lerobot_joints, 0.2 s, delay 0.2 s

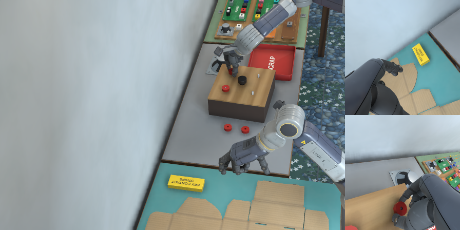R joints 21 89 -94 75 56 -100 112, 587 -169 97, 0 0 -100, 51 -86 0, 13, tips 15 27 125, 15 67 126, 6 43 74, -10 40 66, -21 39 59. L joints 61 56 -43 102 47 -98 8, 501 358 163, 0 0 -100, -100 0 0, 96, tips 15 12 123, 23 -106 124, 6 -106 125, -10 -40 66, -21 -39 60. Torso joints 512. Base. Camera 424 1342 1288, 19 -71 -67, -98 -17 -10
{"right_j1.pos": 20.8, "right_j2.pos": 89.0, "right_j3.pos": -94.1, "right_j4.pos": 75.2, "right_j5.pos": 55.7, "right_j6.pos": -100.2, "right_j7.pos": 111.8, "right_grip.pos": 13, "right_thumb_x.pos": 15.5, "right_thumb_y.pos": 27.3, "right_thumb_z.pos": 124.5, "right_index_x.pos": 15.0, "right_index_y.pos": 67.1, "right_index_z.pos": 125.5, "right_middle_x.pos": 6.3, "right_middle_y.pos": 43.3, "right_middle_z.pos": 73.9, "right_ring_x.pos": -9.6, "right_ring_y.pos": 40.3, "right_ring_z.pos": 66.0, "right_little_x.pos": -21.4, "right_little_y.pos": 38.6, "right_little_z.pos": 59.2, "left_j1.pos": 60.6, "left_j2.pos": 55.9, "left_j3.pos": -43.4, "left_j4.pos": 101.9, "left_j5.pos": 46.8, "left_j6.pos": -98.1, "left_j7.pos": 7.7, "left_grip.pos": 100, "left_thumb_x.pos": 15.1, "left_thumb_y.pos": 12.3, "left_thumb_z.pos": 123.0, "left_index_x.pos": 23.2, "left_index_y.pos": -105.5, "left_index_z.pos": 124.3, "left_middle_x.pos": 5.9, "left_middle_y.pos": -106.2, "left_middle_z.pos": 125.3, "left_ring_x.pos": -10.3, "left_ring_y.pos": -39.9, "left_ring_z.pos": 66.3, "left_little_x.pos": -21.3, "left_little_y.pos": -38.9, "left_little_z.pos": 60.0, "t1.pos": 511.6, "forward.pos": 0.0, "left.pos": 0.0, "turn_left.pos": 0.0}

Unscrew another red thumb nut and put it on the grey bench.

{"right_j1.pos": 38.4, "right_j2.pos": 90.1, "right_j3.pos": -95.8, "right_j4.pos": 90.9, "right_j5.pos": 54.7, "right_j6.pos": -69.6, "right_j7.pos": 71.7, "right_grip.pos": 0, "right_thumb_x.pos": 16.5, "right_thumb_y.pos": 41.1, "right_thumb_z.pos": 120.6, "right_index_x.pos": 17.4, "right_index_y.pos": 51.9, "right_index_z.pos": 121.6, "right_middle_x.pos": 6.3, "right_middle_y.pos": 43.3, "right_middle_z.pos": 70.8, "right_ring_x.pos": -9.6, "right_ring_y.pos": 40.3, "right_ring_z.pos": 63.0, "right_little_x.pos": -20.4, "right_little_y.pos": 39.6, "right_little_z.pos": 57.2, "left_j1.pos": 60.6, "left_j2.pos": 55.8, "left_j3.pos": -43.5, "left_j4.pos": 101.8, "left_j5.pos": 46.7, "left_j6.pos": -98.0, "left_j7.pos": 7.6, "left_grip.pos": 100, "left_thumb_x.pos": 15.1, "left_thumb_y.pos": 12.0, "left_thumb_z.pos": 123.1, "left_index_x.pos": 23.3, "left_index_y.pos": -105.6, "left_index_z.pos": 124.3, "left_middle_x.pos": 6.0, "left_middle_y.pos": -106.2, "left_middle_z.pos": 125.3, "left_ring_x.pos": -10.4, "left_ring_y.pos": -39.9, "left_ring_z.pos": 66.7, "left_little_x.pos": -21.7, "left_little_y.pos": -38.7, "left_little_z.pos": 60.2, "t1.pos": 512.5, "forward.pos": -0.1, "left.pos": 0.0, "turn_left.pos": 0.0}
